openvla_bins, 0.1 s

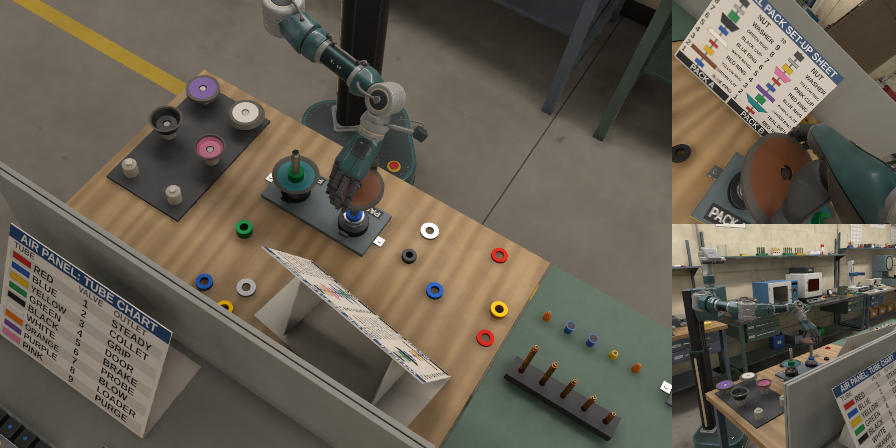R 51 -82 1790, -4 53 85, -55 69 -46, 96, tips 15 -19 119, 21 115 119, 4 114 123, -12 110 120, -28 105 102. Base. Camera 2506, 4 -52 -85

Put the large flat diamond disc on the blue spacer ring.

128 130 131 128 128 128 255 128 128 128 128 128 128 128 128 128 128 128 128 128 128 128 128 128 128
